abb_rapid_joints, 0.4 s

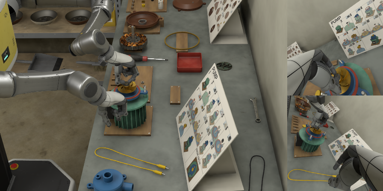R joints 95 91 -106 125 91 -30 7, 576 -326 226, 0 0 -100, 71 70 0, 13, tips 15 30 134, 16 71 135, 7 47 81, -11 43 72. L joints 82 25 -81 112 51 -106 124, 593 -48 188, 0 0 -100, -92 -40 0, 1, tips 18 -38 121, 19 -64 123, 7 -47 79, -11 -44 70. Torso joints 723. Base. Camera 798 -1569 1246, -7 80 -59, 100 6 -4
T_ROB_R: MoveAbsJ [94.8,91.0,-106.0,124.8,91.5,-29.7,6.7], vmax, fine, tool0;
T_ROB_R: g_MoveTo 13.3;
T_ROB_R: Set_thumb [15.1,29.6,134.3];
T_ROB_R: Set_index [16.1,71.5,135.1];
T_ROB_R: Set_middle [6.8,46.8,80.7];
T_ROB_R: Set_ring [-11.0,43.2,71.5];
T_ROB_L: MoveAbsJ [82.0,25.0,-80.6,112.1,51.4,-105.6,124.0], vmax, fine, tool0;
T_ROB_L: g_MoveTo 1.4;
T_ROB_L: Set_thumb [17.7,-38.0,121.5];
T_ROB_L: Set_index [18.7,-63.9,122.6];
T_ROB_L: Set_middle [7.0,-47.3,78.5];
T_ROB_L: Set_ring [-10.8,-43.6,70.4];
Set_torso [722.7];
Set_base [0.0,0.0,0.0];

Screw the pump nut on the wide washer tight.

T_ROB_R: MoveAbsJ [94.8,91.0,-106.0,124.8,91.4,-29.7,6.8], vmax, fine, tool0;
T_ROB_R: g_MoveTo 12.9;
T_ROB_R: Set_thumb [15.4,30.1,134.4];
T_ROB_R: Set_index [15.9,71.6,135.1];
T_ROB_R: Set_middle [6.9,46.8,80.0];
T_ROB_R: Set_ring [-11.0,43.2,71.6];
T_ROB_L: MoveAbsJ [84.6,27.3,-83.9,114.0,51.4,-99.8,121.1], vmax, fine, tool0;
T_ROB_L: g_MoveTo 8.0;
T_ROB_L: Set_thumb [17.1,-34.3,122.5];
T_ROB_L: Set_index [17.7,-68.2,123.7];
T_ROB_L: Set_middle [7.0,-47.4,80.3];
T_ROB_L: Set_ring [-10.8,-43.6,71.9];
Set_base [0.1,0.0,0.0];
